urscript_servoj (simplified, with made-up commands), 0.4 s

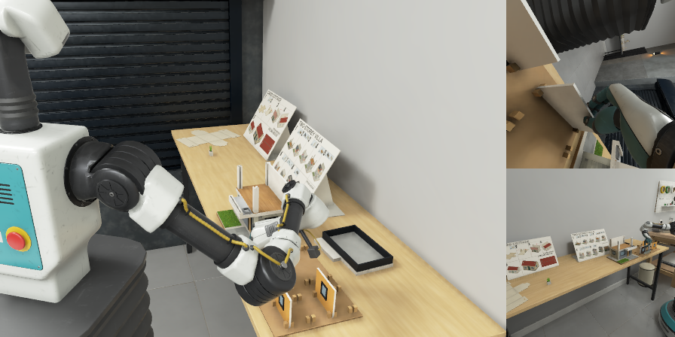R joints 11 45 90 95 -93 -126, 424 -336 87, 48 32 -82, -52 85 3, 0, tips 15 39 124, 24 54 126, 6 55 125, -10 40 63, -21 40 56. Torso joints 444. Base. Camera -614 -559 788, 90 21 -38, 23 -97 0
servoj([0.1933, 0.7884, 1.5708, 1.6612, -1.6240, -2.2052])
rq_move(255)
set_thumb([0.015, 0.039, 0.124])
set_index([0.024, 0.054, 0.126])
set_middle([0.006, 0.055, 0.125])
set_ring([-0.010, 0.040, 0.063])
set_little([-0.021, 0.040, 0.056])
set_torso([0.444])
set_base([0.000, 0.000, 0.0000])

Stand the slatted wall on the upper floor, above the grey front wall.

servoj([0.2174, 0.8745, 1.6504, 1.7530, -1.6251, -2.1086])
set_thumb([0.017, 0.055, 0.118])
set_index([0.022, 0.046, 0.123])
set_middle([0.006, 0.048, 0.122])
set_ring([-0.010, 0.040, 0.059])
set_little([-0.021, 0.040, 0.054])
set_base([0.000, 0.000, -0.0002])
